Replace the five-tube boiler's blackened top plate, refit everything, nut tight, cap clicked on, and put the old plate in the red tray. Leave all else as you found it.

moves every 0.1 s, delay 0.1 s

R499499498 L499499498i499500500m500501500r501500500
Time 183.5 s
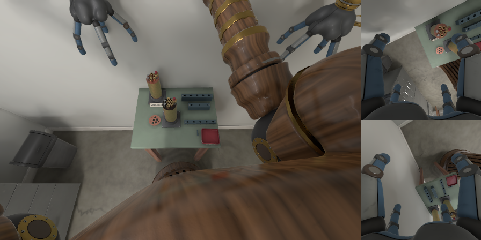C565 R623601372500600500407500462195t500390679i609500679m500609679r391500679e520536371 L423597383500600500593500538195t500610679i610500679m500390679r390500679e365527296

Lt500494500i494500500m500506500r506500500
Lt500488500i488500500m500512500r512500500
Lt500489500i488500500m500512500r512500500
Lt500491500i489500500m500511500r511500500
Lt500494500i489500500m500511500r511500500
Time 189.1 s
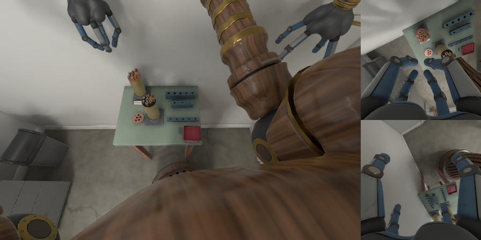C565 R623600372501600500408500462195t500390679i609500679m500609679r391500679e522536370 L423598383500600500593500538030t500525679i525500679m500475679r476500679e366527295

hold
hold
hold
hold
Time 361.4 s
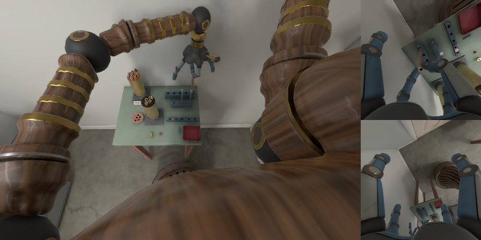C565 R666601321500600500407500462195t500390679i609500679m500609679r391500679e575528370 L518649392500600499526499403010t500514678i615500677m500485678r384500677e433568333

hold
L500499499
L500500499
L500501499
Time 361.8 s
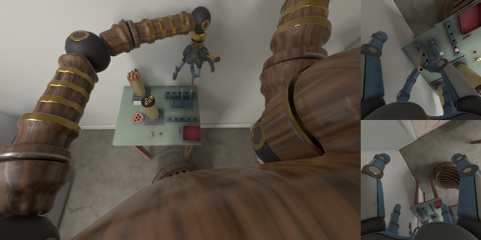C565 R666601321500600500407500462195t500390679i609500679m500609679r391500679e575528370 L519649393500600499526499403010t500514678i615500677m500485678r384500677e433568333

L500501499
L500502499
L499503498
L499502498
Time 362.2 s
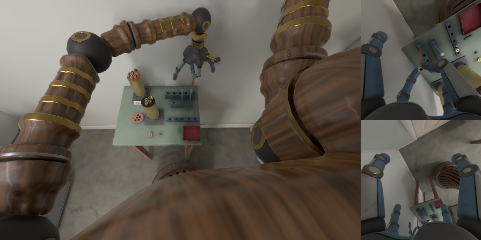C565 R666601321500600500407500462195t500390679i609500679m500609679r391500679e575528370 L519651393500600499526499403010t500514678i615500677m500485678r384500677e434569333

hold
hold
L500503498
L500508498
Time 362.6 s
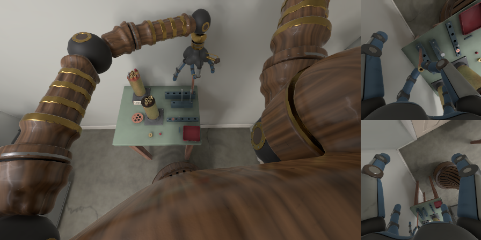C565 R666601321500600500407500462195t500390679i609500679m500609679r391500679e575528370 L519652393500600499526499403010t500514678i615500677m500485678r384500677e434570333

L501513498500500501500
L501515499
L501515498
L500514498
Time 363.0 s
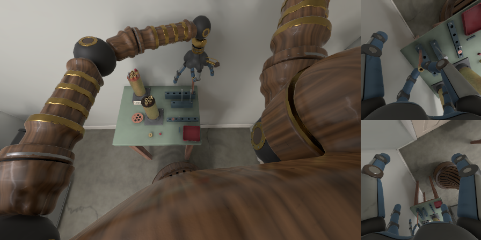C565 R666601321500600500407500462195t500390679i609500679m500609679r391500679e575528370 L519659393499600498526499403010t500514678i615500677m500485678r384500677e436573332

L499511498
L499507498t500485491m500524484
L499502498
hold
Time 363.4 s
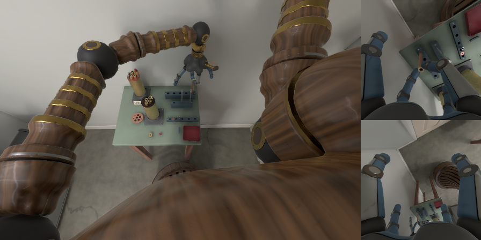C565 R666601321500600500407500462195t500390679i609500679m500609679r391500679e575528370 L519662393499600498526499403010t500514678i615500677m500485678r384500677e436575332

hold
L500500499
Lt500488493m499518489
Lt500496498m500506497
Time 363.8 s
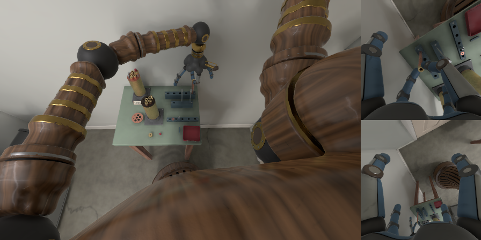C565 R666601321500600500407500462195t500390679i609500679m500609679r391500679e575528370 L520662393499600499526499403010t500514678i615500677m501485678r384500677e437575332

L499500498t500501500m500499500
Lt500501500m500499500
Lt500502500m500499500
Lt500502500m500498500
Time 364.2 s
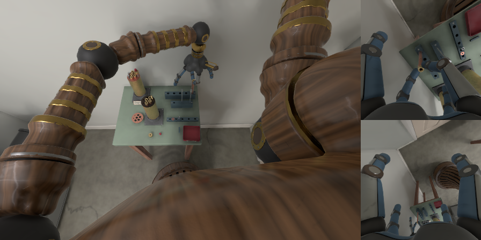C565 R666601321500600500407500462195t500390679i609500679m500609679r391500679e575528370 L519662393499600499526499403015t500517678i615500677m501482678r384500677e436575332

Lt500506500i507500497m500495500r493500497
Lt500507500i519500490m500493500r484500492
Lt500506501i520500489m499495501r483500491
Lt500502501i519500488r484500490
Li514500490r485500489
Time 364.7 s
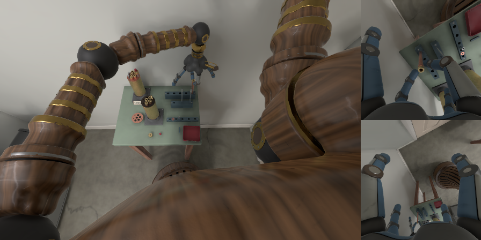C565 R666601321500600500407500462195t500390679i609500679m500609679r391500679e575528370 L519663393499600499526499403028t500524679i635500666m500476679r367500668e436575332

Li510500492r488500490
Lr491500493
Li503500497
hold
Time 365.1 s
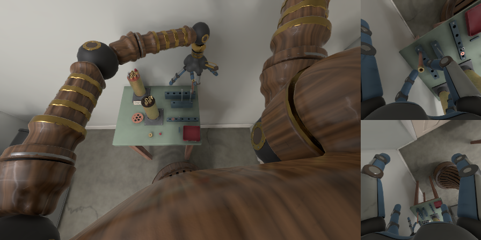C565 R666601321500600500407500462195t500390679i609500679m500609679r391500679e575528370 L519663393499600499526499403027t500523679i644500659m500476679r355500658e436575332

hold
hold
hold
hold
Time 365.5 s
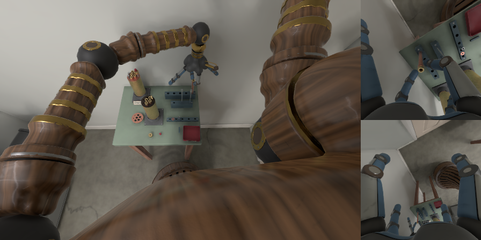C565 R666601321500600500407500462195t500390679i609500679m500609679r391500679e575528370 L519663393499600499526499403027t500523679i646500658m500476679r354500658e436575332

hold
hold
hold
hold
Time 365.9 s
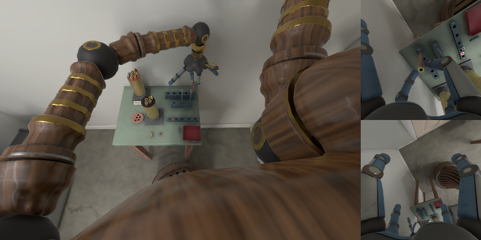C565 R666601321500600500407500462195t500390679i609500679m500609679r391500679e575528370 L519663393499600499526499403027t500523679i646500658m500476679r354500658e436575332

hold
hold
L499494498t500499500m500501500
L499487498m500502500
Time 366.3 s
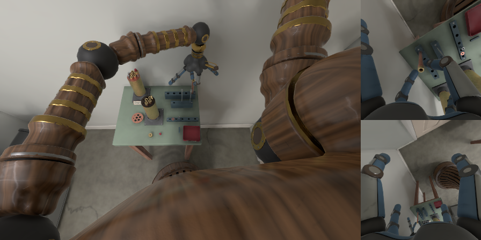C565 R666601321500600500407500462195t500390679i609500679m500609679r391500679e575528370 L519662393499600499526499403027t500523679i646500658m500476679r354500658e436575332

L499476499500498500500
L499467498500495501500m500501500e503487501
L496459495500492501500e496484500
L490457491500488500500
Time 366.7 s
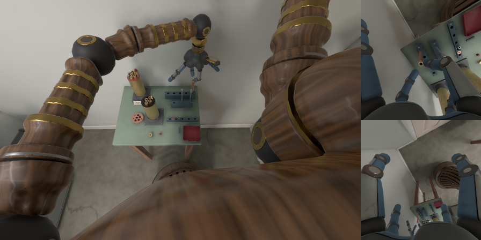C565 R666601321500600500407500462195t500390679i609500679m500609679r391500679e575528370 L519651392498600499531499405025t500522679i646500658m500478679r354500658e434568333

L476468483500487500500
L464482475500487500500
L458492471500487500500
L457495470499488500500
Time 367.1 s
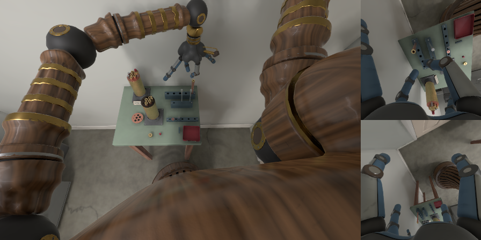C565 R666601321500600500407500462195t500390679i609500679m500609679r391500679e575528370 L506639383499600500551501414025t500522679i646500658m500478679r354500658e416563330

L457497469499488500500
L458497469499488500500
L458497469499488500500
L458497469499488500500
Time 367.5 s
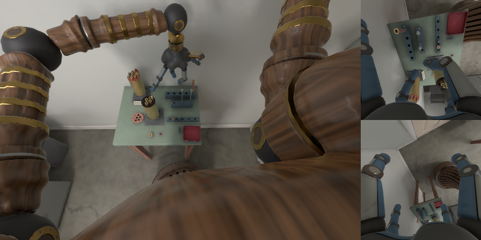C565 R666601321500600500407500462195t500390679i609500679m500609679r391500679e576528370 L488638370500600500566500425025t500522679i646500658m500478679r354500658e394562324

L457497469499488500500e458502479
L457497469499488500500e459502478
L457497469499488500500e460501475
L458498470499488500500e461500473
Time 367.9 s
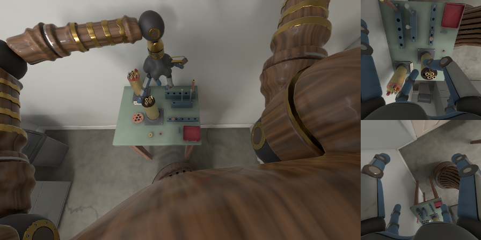C565 R666601321500600500407500462195t500390679i609500679m500609679r391500679e576528371 L472637359500600500577500436025t500522679i646500658m500478679r354500658e375561313

L458499470499488500500e462502471
L461502471499488500500
L474515481499490500500
L489527492499493501500
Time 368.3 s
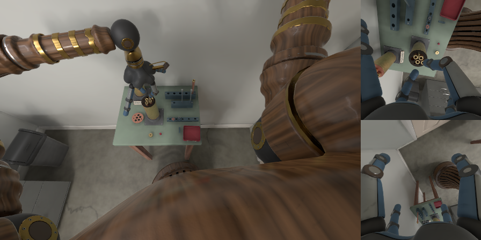C565 R666601321500600500407500462195t500390679i609500679m500609679r391500679e576528371 L455639347501600501588500452025t500522679i646500658m500478679r354500658e361563301

L498525498
L500515499500499500500
L500506498
hold
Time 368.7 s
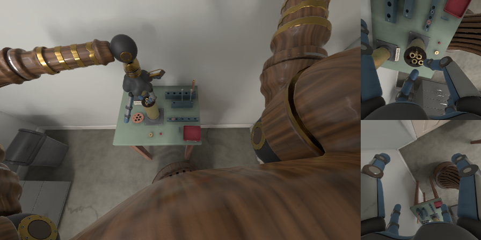C565 R666601321500600500407500462195t500390679i609500679m500609679r391500679e576528370 L454647346500600500589500455025t500522679i646500658m500478679r354500658e360567300

L499499498
hold
hold
hold
